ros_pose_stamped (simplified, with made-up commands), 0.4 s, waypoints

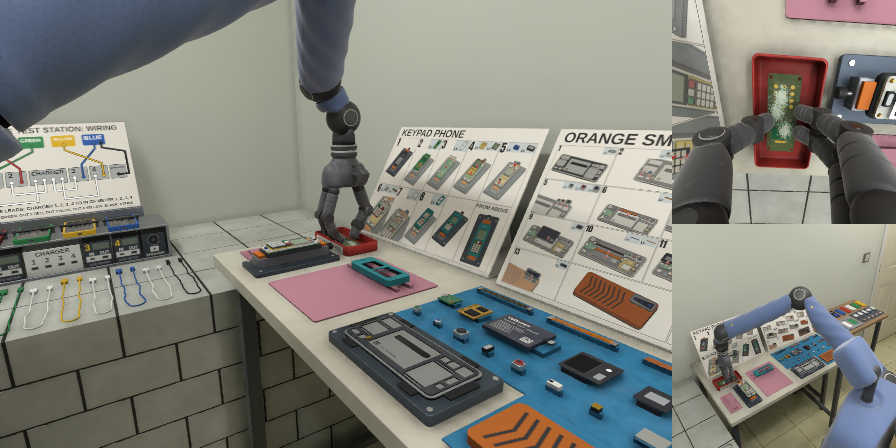R 855 52 32, -1 0 -100, -98 19 1, 24, tips 0 -24 177, 15 22 178, -15 23 178. Base. Camera 209 -685 303, 62 74 -25, 76 -65 -3
pose: {position: {x: 0.8549, y: 0.0517, z: 0.0324}, orientation: {x: 0.637, y: -0.771, z: -0.004, w: 0.001}}
gripper: {position: 0.0237}
thumb: {thumb_x: 0.0000, thumb_y: -0.0238, thumb_z: 0.1767}
index: {index_x: 0.0152, index_y: 0.0221, index_z: 0.1780}
middle: {middle_x: -0.0152, middle_y: 0.0227, middle_z: 0.1783}
base: {forward: 0.0000, left: 0.0000, turn_left: 0.000}

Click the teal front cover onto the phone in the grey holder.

pose: {position: {x: 0.8545, y: 0.0513, z: 0.0611}, orientation: {x: 0.637, y: -0.771, z: -0.004, w: 0.001}}
gripper: {position: 0.0238}
thumb: {thumb_x: 0.0000, thumb_y: -0.0240, thumb_z: 0.1767}
index: {index_x: 0.0152, index_y: 0.0223, index_z: 0.1779}
middle: {middle_x: -0.0152, middle_y: 0.0223, middle_z: 0.1784}
